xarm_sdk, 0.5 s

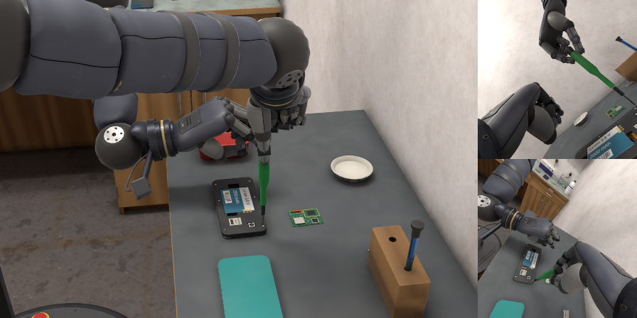R 494 -152 1026, 1 3 -100, 3 100 3, 2, tips 16 35 124, 16 59 125, 6 45 63, -10 43 56, -22 42 50. L 485 -38 961, 84 25 -49, -51 3 -86, 0, tips 21 -44 80, 18 -48 125, 6 -43 74, -10 -40 67, -22 -39 60. Base. Camera 509 -868 1489, -6 83 -56, 100 7 -1
right.set_servo_cartesian([493.9, -152.4, 1026.4, 178.5, 0.6, 178.2])
right.set_gripper_position(19)
right.move_thumb(16.0, 34.7, 124.0)
right.move_index(16.1, 58.6, 125.0)
right.move_middle(6.4, 45.1, 63.0)
right.move_ring(-10.3, 42.9, 55.8)
right.move_little(-22.1, 42.1, 50.4)
left.set_servo_cartesian([484.7, -37.7, 961.4, -119.7, 8.6, -78.5])
left.set_gripper_position(0)
left.move_thumb(20.9, -44.3, 80.4)
left.move_index(17.6, -47.9, 124.6)
left.move_middle(6.0, -43.4, 74.3)
left.move_ring(-10.1, -39.8, 66.6)
left.move_little(-22.3, -38.7, 59.9)
base.move(0.0, 0.0, 0.0)

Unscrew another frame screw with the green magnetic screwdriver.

right.set_servo_cartesian([492.5, -151.4, 1025.7, 178.1, 0.6, 140.9])
right.set_gripper_position(0)
right.move_thumb(19.4, 60.8, 113.0)
right.move_index(20.8, 32.3, 112.5)
right.move_ring(-10.6, 42.4, 55.6)
right.move_little(-21.7, 42.2, 50.4)
left.set_servo_cartesian([484.9, -37.3, 961.3, -119.7, 8.6, -78.5])
left.move_thumb(21.0, -44.0, 79.8)
left.move_index(17.2, -47.6, 124.3)
left.move_middle(6.0, -43.2, 74.8)
left.move_ring(-10.1, -39.9, 66.5)
left.move_little(-22.1, -38.9, 60.0)
base.move(0.2, 0.0, 0.0)
